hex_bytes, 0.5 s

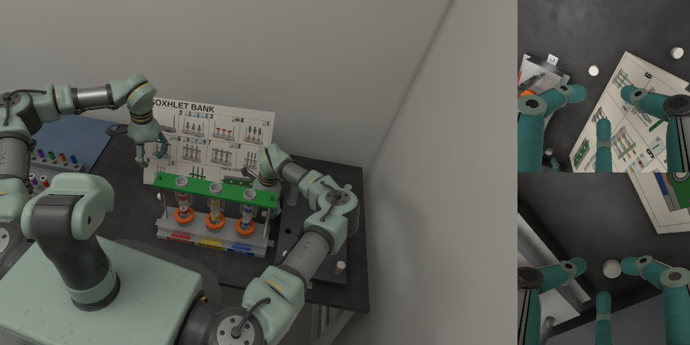R 110 965 711, 0 100 1, 93 0 36, 44, tips 0 -30 146, 26 15 146, -26 15 146. L -254 828 785, 0 100 -1, -78 1 63, 44, tips 0 30 146, 26 -15 146, -26 -15 147. Base. Camera 1008, 8 74 67, 99 -10 0

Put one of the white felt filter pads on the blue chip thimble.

80A8038DE800800800B1A800800800800800800800800800800800800800800800B0F800800800800800800800800800800800800
